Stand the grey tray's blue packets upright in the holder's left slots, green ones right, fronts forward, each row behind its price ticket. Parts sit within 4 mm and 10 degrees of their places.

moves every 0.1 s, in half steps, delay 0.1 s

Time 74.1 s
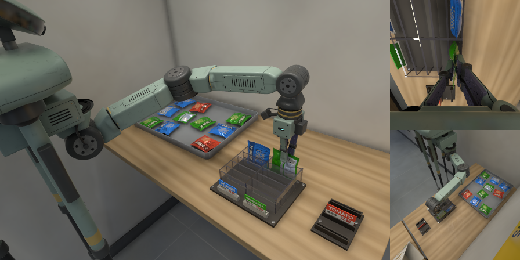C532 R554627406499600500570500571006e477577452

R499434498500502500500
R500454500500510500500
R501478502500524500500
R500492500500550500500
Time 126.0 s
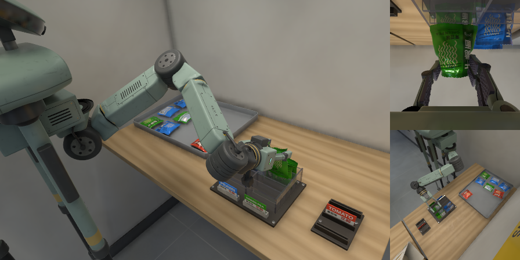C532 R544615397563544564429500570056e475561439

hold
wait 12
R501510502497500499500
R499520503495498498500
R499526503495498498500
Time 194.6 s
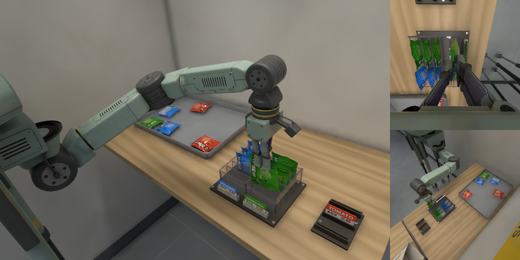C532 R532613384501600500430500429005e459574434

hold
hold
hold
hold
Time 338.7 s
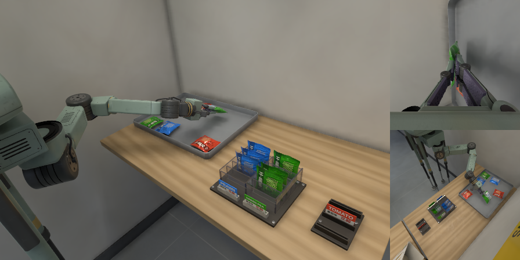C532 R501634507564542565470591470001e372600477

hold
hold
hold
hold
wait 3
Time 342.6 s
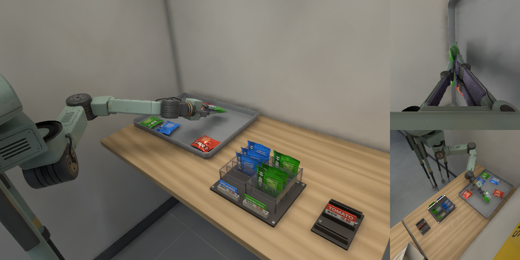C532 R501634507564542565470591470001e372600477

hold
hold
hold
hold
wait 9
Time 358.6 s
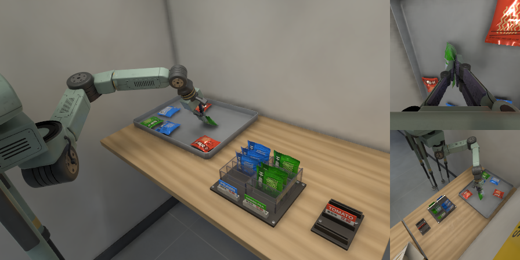C532 R491637497525593525434536434001e387579475

R491504489474500526500
R491506489479500522500
R492506490483500518500
R497504497489500511500
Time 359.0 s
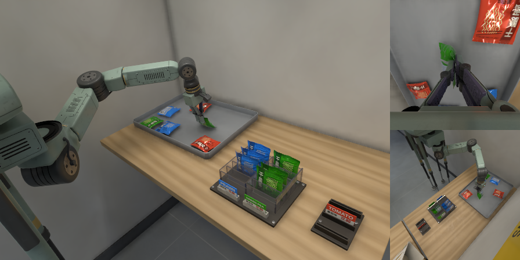C532 R489638495510599510430514430001e394580475

R501500502490500508500
R507496508491500510500
R510494509489500511500
R507494506492500507500
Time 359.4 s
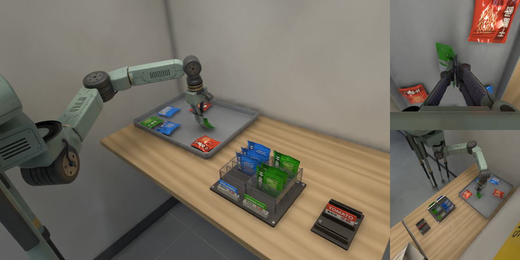C532 R489638496502600502430503429001e400580475

hold
hold
hold
hold
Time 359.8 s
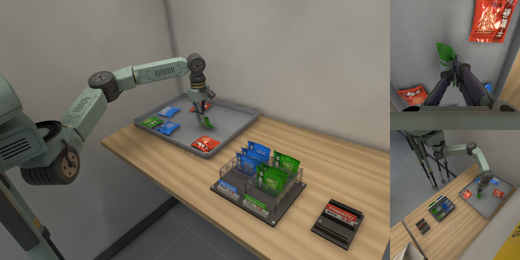C532 R490637496499600499429498429001e404581474

hold
hold
hold
hold
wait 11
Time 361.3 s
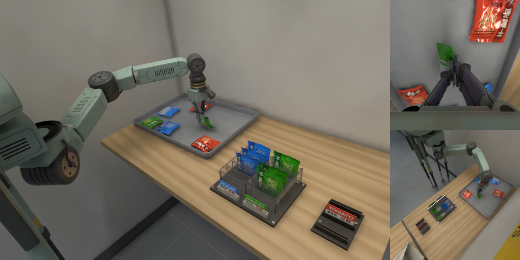C532 R490637496499600499430498429001e403581474

hold
hold
hold
hold
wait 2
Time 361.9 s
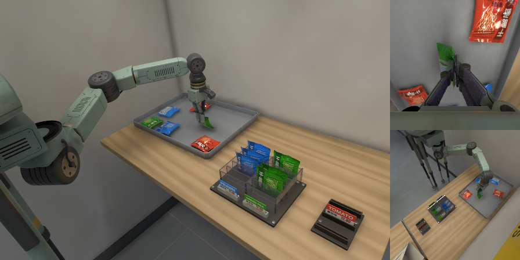C532 R490637496499600499430498429001e403581474

hold
hold
hold
hold
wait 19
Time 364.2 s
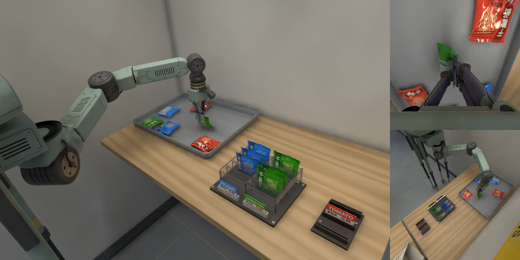C532 R490637496499600499430498429001e403581474

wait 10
R503498503498500501500
R507494508497498503500
R510492509497498503500
R512494508497500503500
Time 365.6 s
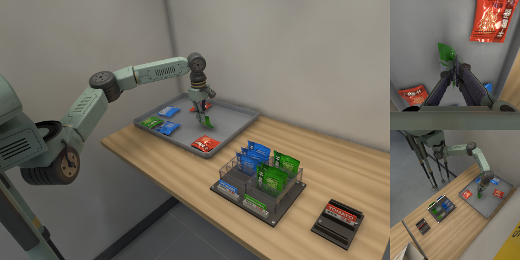C532 R491637497498600498430497429001e405581474

R511494511497500503500
R508496510497500503500
R504498505
hold
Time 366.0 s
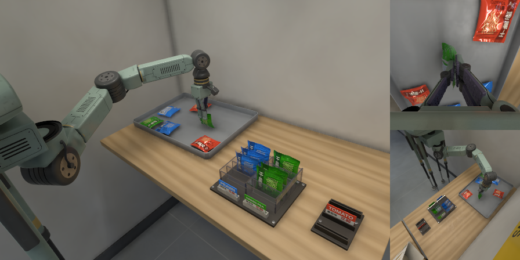C532 R493635499495600495430494429001e410581472

R500500500
hold
hold
hold
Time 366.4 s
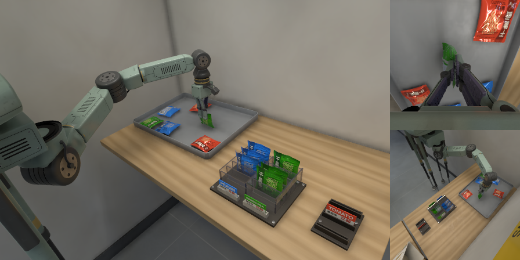C532 R493635499495600495430493429001e411581472

hold
hold
hold
hold
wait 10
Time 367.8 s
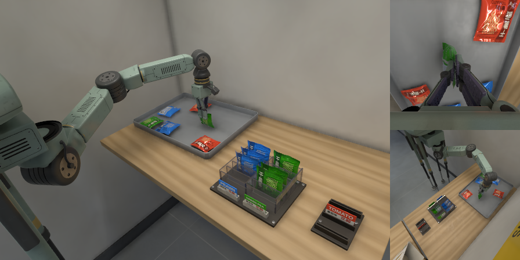C532 R493635499495600495430493429001e411581472

hold
hold
hold
hold
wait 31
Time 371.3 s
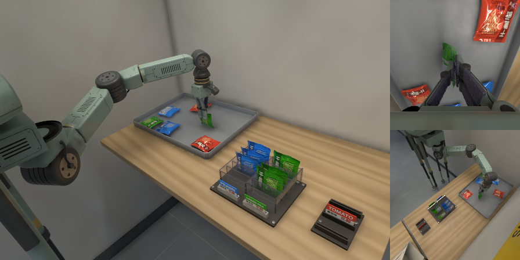C532 R493635499495600495430493429001e411581472

hold
hold
hold
hold
R500494500501502497500
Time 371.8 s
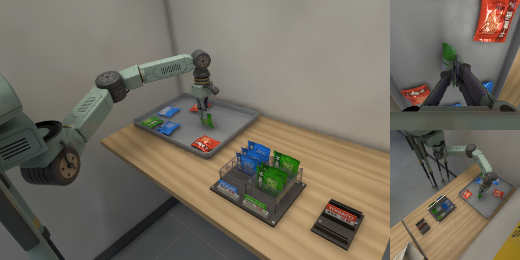C532 R493635499495600495430493429001e411581472

R501484502505502496500
R504476505506500493500
R506474504506500493500
R504474505
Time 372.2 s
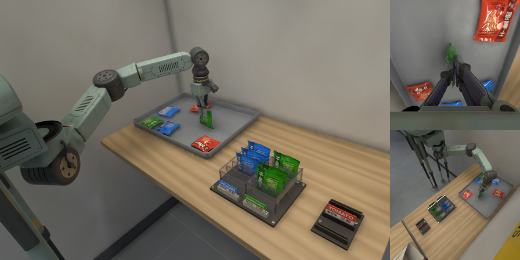C532 R494632500499600498430498429001e409579472

R504476505
hold
R500494500
hold
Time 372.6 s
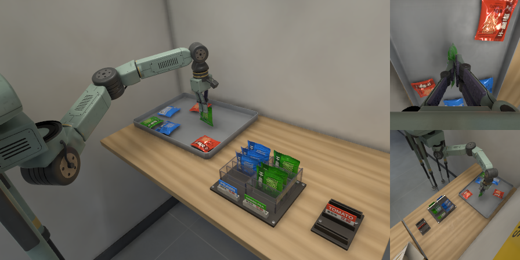C532 R494628500500600499429499429001e409577472

hold
hold
hold
hold
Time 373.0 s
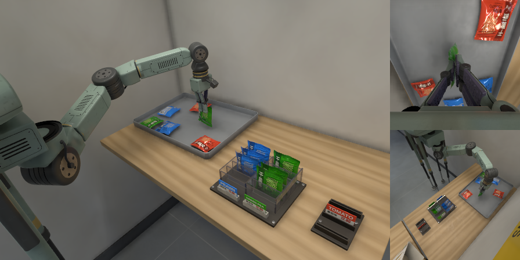C532 R494628500500600499429499429001e409577472

hold
hold
hold
hold
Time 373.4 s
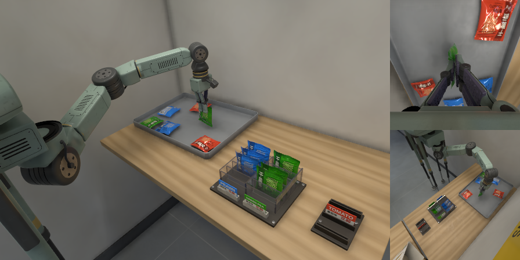C532 R494628500500600499429499429001e409577472

hold
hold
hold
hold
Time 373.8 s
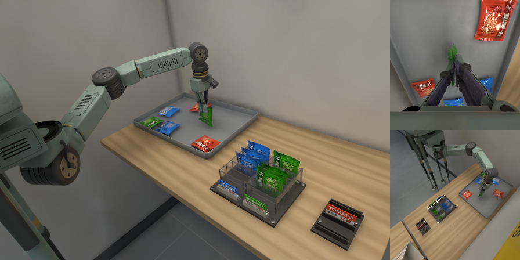C532 R494628500500600499429499429001e409577472

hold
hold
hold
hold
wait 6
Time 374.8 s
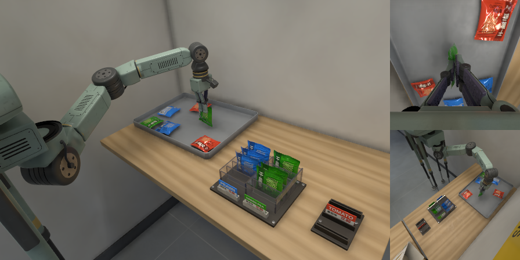C532 R494628500500600499429499429001e409577472

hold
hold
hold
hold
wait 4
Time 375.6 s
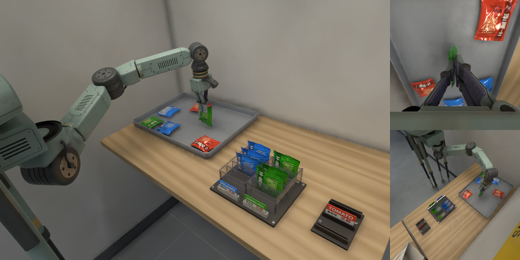C532 R494628500500600499429499429001e409577472

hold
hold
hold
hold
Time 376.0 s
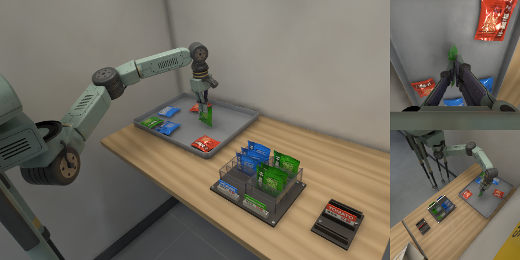C532 R494628500500600499429499429001e409577472

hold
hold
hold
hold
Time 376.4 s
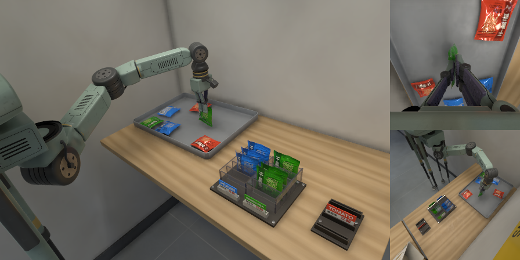C532 R494628500500600499429499429001e409577472

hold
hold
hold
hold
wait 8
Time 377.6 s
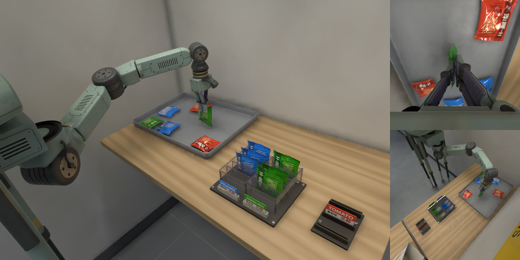C532 R494628500500600499429499429001e409577472

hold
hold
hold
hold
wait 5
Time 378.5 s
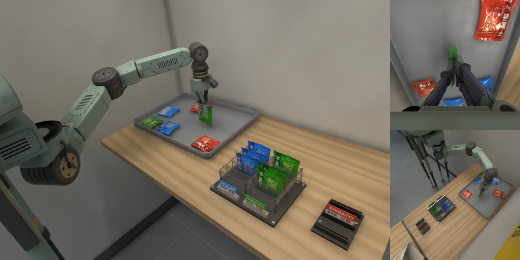C532 R494628500500600499429499429001e409577472

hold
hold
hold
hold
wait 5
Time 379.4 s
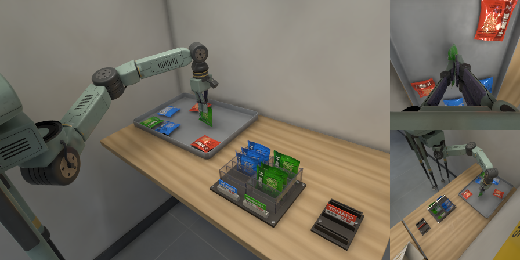C532 R494628500500600499429499429001e409577472

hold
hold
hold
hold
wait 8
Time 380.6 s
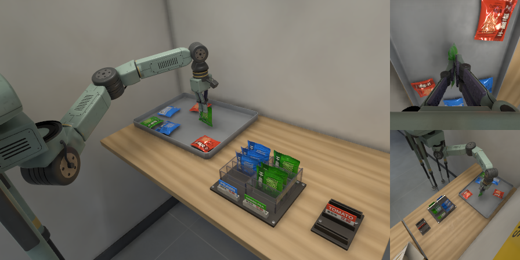C532 R494628500500600499429499429001e409577472

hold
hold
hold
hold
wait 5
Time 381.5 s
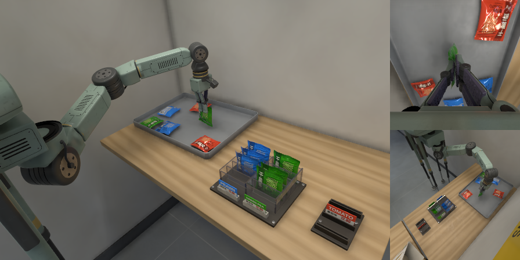C532 R494628500500600499429499429001e409577472

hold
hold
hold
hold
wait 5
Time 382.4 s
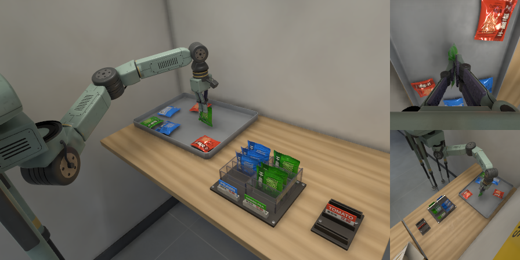C532 R494628500500600499429499429001e409577472

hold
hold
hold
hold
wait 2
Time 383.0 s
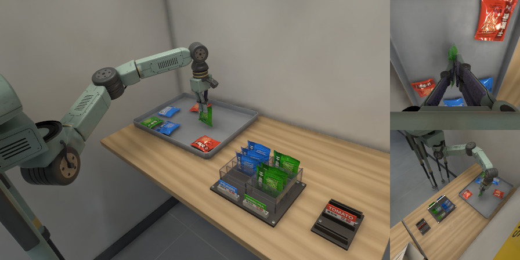C532 R494628500500600499429499429001e409577472

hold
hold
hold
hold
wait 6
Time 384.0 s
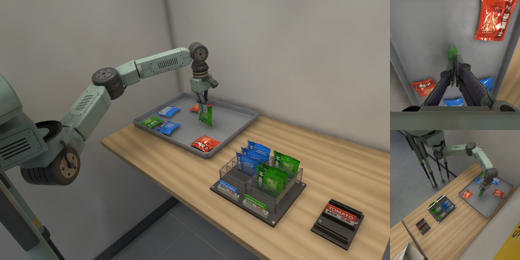C532 R494628500500600499429499429001e409577472

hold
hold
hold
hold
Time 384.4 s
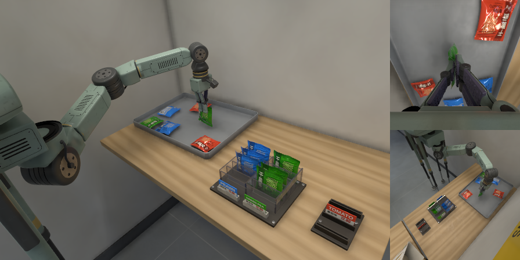C532 R494628500500600499429499429001e409577472

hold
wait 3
R504508505510498487500
R507514508518498475500
R506516510523498471500
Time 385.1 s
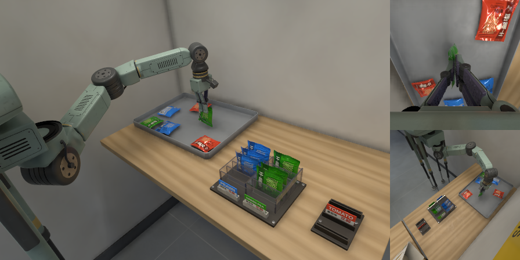C532 R495628501503600502430503429001e407577472

R508514510525496471500
R510516509524496469500
R508514510522498469500
R506514510522498469500
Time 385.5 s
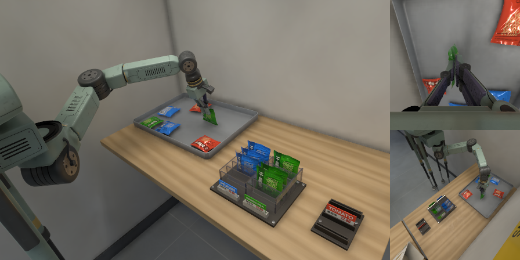C532 R497632503524595519435530430001e393578475

R508516510522498469500
R507516508522498469500
R507514508521498472500
R507514508521496472500
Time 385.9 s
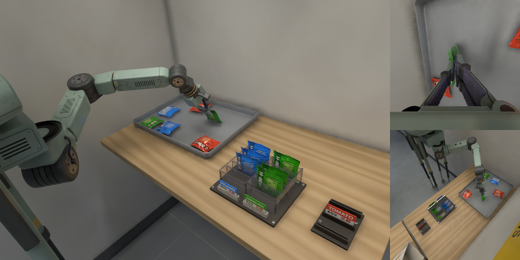C532 R498635505543583534446555436001e381581476

R508514510522496469500
R506514510523498471500
R508514510523498471500
R507514508524498469500
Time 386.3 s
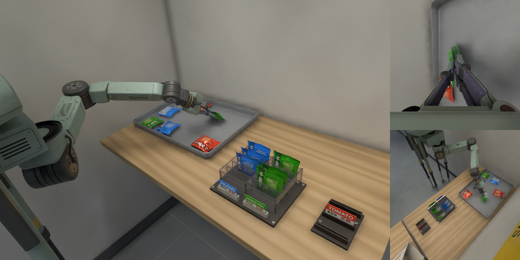C532 R500638507558566547460574445001e374588476

R507514506521498472500
R501516502
R497520497502498499500
R490516491491498510500
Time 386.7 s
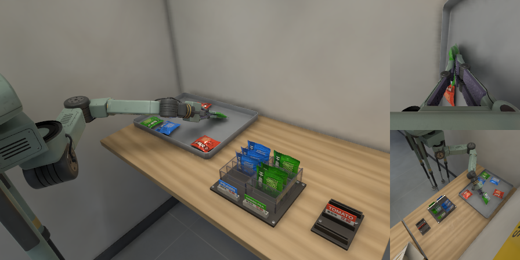C532 R501641508568548555475586455001e369603477

R486508486484500515500
R483496485478500520500
R482490483474500526500e518418497
R484486483472500527500e524418495
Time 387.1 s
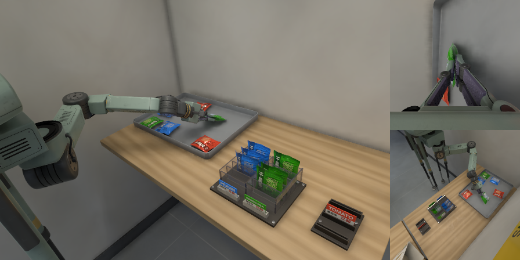C532 R498643505561563549466576445001e371592476

R484486483472500527500e526436494
R482488483472500527500
R482490483472500527500
R484490483472500527500
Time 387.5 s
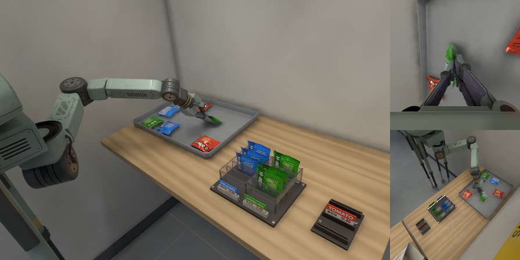C532 R495640502548580537454559433001e375582475

R484492483473500528500
R484494483473500528500
R487498484472500527500
R487500484475500523500
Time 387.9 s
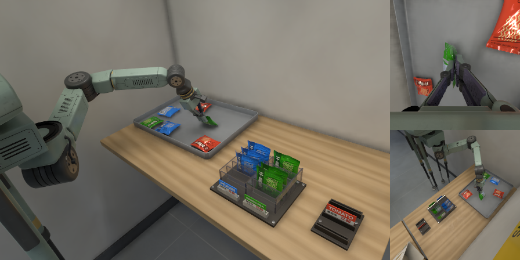C532 R491638498531593520445535424002e382579475

R488502486478500520500
R493502492483500518500
R497500499486500514500
R504496505488500513500
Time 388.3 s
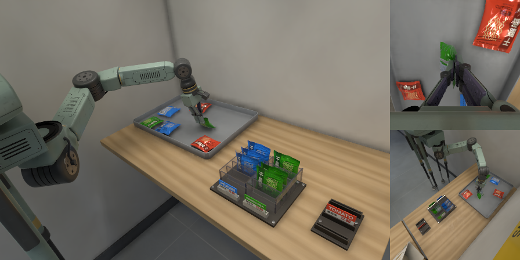C532 R489638495517599504441513420001e390579475

R507494508486500514500
R506496504491500510500
hold
R498500501500500500500
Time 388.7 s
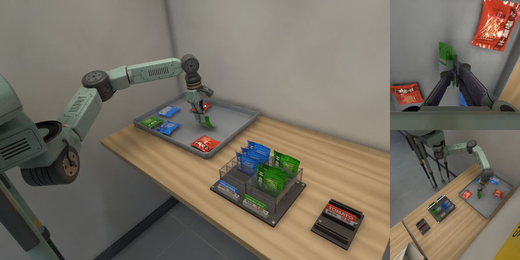C532 R490637496508600495440501420001e398580475

hold
hold
hold
hold
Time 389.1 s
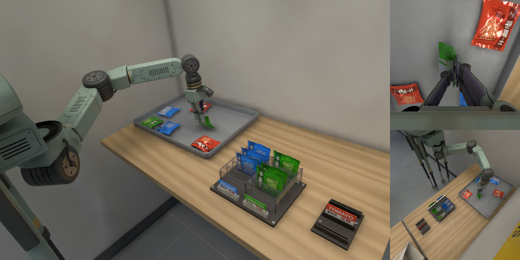C532 R490637496508600495440501420002e398580475

hold
hold
hold
hold
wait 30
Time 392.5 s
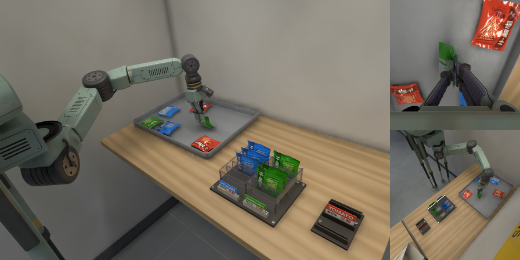C532 R490637496508600495440501420001e398580475

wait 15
R504496505498504501500
R508492510497508503500
R511492511495512504500
R511494511494514507500
